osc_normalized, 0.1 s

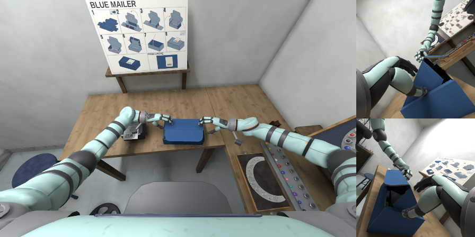R 426 -137 112, 9 63 -77, 35 70 62, 62, tips 13 1 104, 18 76 105, 3 76 105. L 450 57 97, -13 -69 -71, -11 72 -68, 43, tips 13 -10 105, 18 -67 106, 3 -66 105. Base. Head 0 52. Camera 83 -1 661, 59 0 -81, 0 -100 0

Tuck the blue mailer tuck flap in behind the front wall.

[-0.038, 0.005, 0.032, -0.108, 0.007, -0.122, -0.50, 0.000, 0.000, 0.000, 0.000, 0.000, 0.000, 0.000, 0.000, 0.000, 0.000, 0.000, 0.000, 0.000, 0.000, 0.000, -0.04, 0.000, 0.000, 0.000, 0.000, 0.000, 0.000, 0.000, 0.000, 0.000, 0.000, 0.000, 0.000, 0.000, 0.000]
